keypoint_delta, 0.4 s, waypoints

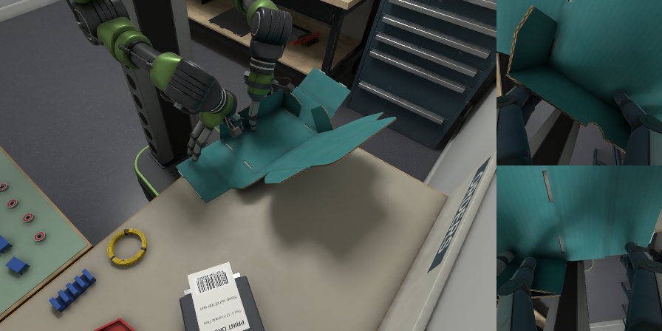R -68 592 553, -9 99 10, -78 0 -63, 126, tips 0 -75 145, 12 74 147, -12 73 147. L 53 593 673, 12 97 22, -43 24 -87, 107, tips 0 62 146, 12 -62 147, -12 -62 147. Base. Camera 1447, 1 78 62, 100 -2 0

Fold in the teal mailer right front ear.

R480440473515504478515502478t500499500i500499500m500500500 L499507499500503504505492509t500502500i500500501m500499500 B500500500
